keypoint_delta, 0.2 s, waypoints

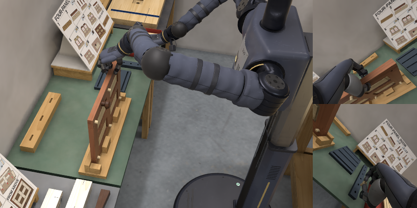R 20 1205 1522, -18 97 13, -98 -19 5, 1, tips 17 34 106, 19 57 108, 7 44 66, -10 41 58, -21 41 53. L -120 1023 1191, 0 100 0, 98 0 -18, 14, tips 15 -30 124, 24 -59 126, 6 -59 125, -10 -43 56, -22 -42 51. Camera 2125, 4 71 71, 100 -5 0

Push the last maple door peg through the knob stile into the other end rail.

R514485469473492522483491517t500504498i501496498m500500498r499501499l500501498 L500500500486500502513500497t501482494i497511496m499506497r500500500l501501501
